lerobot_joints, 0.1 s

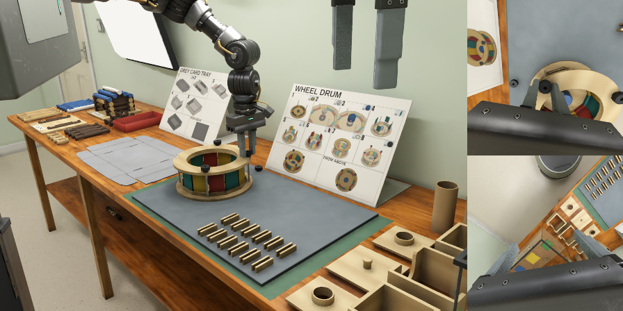R joints 124 32 -123 99 -72 26 153, 539 -285 472, 0 0 -100, 0 100 0, 110. L joints 78 48 -121 80 -49 -2 -117, 494 441 117, 0 0 -100, -87 -49 0, 25. Torso joints 903. Base. Camera 358 -732 552, 7 93 -35, 99 -10 -6
{"right_j1.pos": 124.0, "right_j2.pos": 32.1, "right_j3.pos": -123.2, "right_j4.pos": 99.4, "right_j5.pos": -71.9, "right_j6.pos": 25.7, "right_j7.pos": 153.1, "right_grip.pos": 100, "left_j1.pos": 77.6, "left_j2.pos": 47.6, "left_j3.pos": -120.7, "left_j4.pos": 80.1, "left_j5.pos": -49.4, "left_j6.pos": -1.7, "left_j7.pos": -116.8, "left_grip.pos": 22, "t1.pos": 903.2, "forward.pos": 0.0, "left.pos": 0.0, "turn_left.pos": 0.0}

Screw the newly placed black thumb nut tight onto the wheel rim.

{"right_j1.pos": 123.9, "right_j2.pos": 32.0, "right_j3.pos": -123.2, "right_j4.pos": 99.4, "right_j5.pos": -71.8, "right_j6.pos": 25.6, "right_j7.pos": 153.1, "right_grip.pos": 100, "left_j1.pos": 79.2, "left_j2.pos": 46.6, "left_j3.pos": -124.5, "left_j4.pos": 80.1, "left_j5.pos": -47.1, "left_j6.pos": -0.5, "left_j7.pos": -142.8, "left_grip.pos": 0, "t1.pos": 904.2, "forward.pos": 0.0, "left.pos": 0.0, "turn_left.pos": 0.0}
